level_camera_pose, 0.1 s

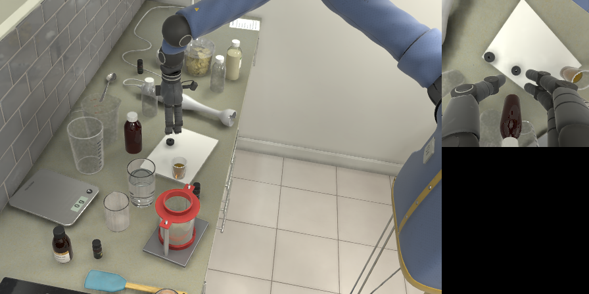R -82 1012 1254, 1 100 -1, 25 -1 -97, 38, tips 0 -31 177, 15 30 179, -15 30 178. Base. Camera 2022, 6 66 75, 100 -8 0
R479753564501600499525499403038t500500500i500500500m500500500 B500500500

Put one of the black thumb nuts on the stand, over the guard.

R480754563500600500525500403038
